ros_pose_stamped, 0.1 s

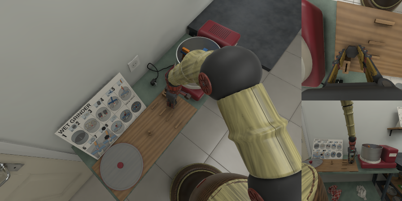R 612 -196 41, 0 0 -100, -36 93 0, 41. Base. Camera 345 84 951, 36 -18 -91, -63 -77 -10
pose: {position: {x: 0.6115, y: -0.1957, z: 0.0414}, orientation: {x: 0.182, y: -0.983, z: 0.001, w: 0.000}}
gripper: {position: 0.0413}
base: {forward: 0.0000, left: 0.0000, turn_left: 0.000}

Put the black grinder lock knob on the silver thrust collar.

pose: {position: {x: 0.6114, y: -0.1957, z: 0.0446}, orientation: {x: 0.182, y: -0.983, z: 0.002, w: 0.000}}
gripper: {position: 0.0336}
base: {forward: 0.0001, left: 0.0002, turn_left: 0.000}
